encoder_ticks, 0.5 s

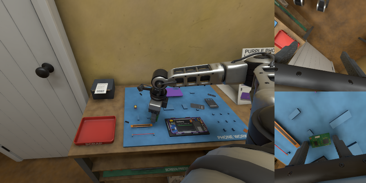R joints 70 74 -90 115 -103 75 7, 362 -332 26, 0 0 -100, 58 -81 0, 62. L joints 115 47 -80 124 -60 102 -97, 300 150 305, 0 0 -100, 0 100 0, 110. Torso joints 414. Base. Head -35 39. Camera 110 -49 477, 63 -44 -64, -57 -82 0
2841,2892,1030,3354,871,2906,2126,62,3355,2578,1136,3462,1371,3212,940,110,414,0,0,2048,1650,2497

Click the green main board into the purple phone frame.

2833,2889,1026,3348,864,2896,2126,53,3355,2577,1136,3461,1371,3213,940,110,414,0,0,2048,1651,2497
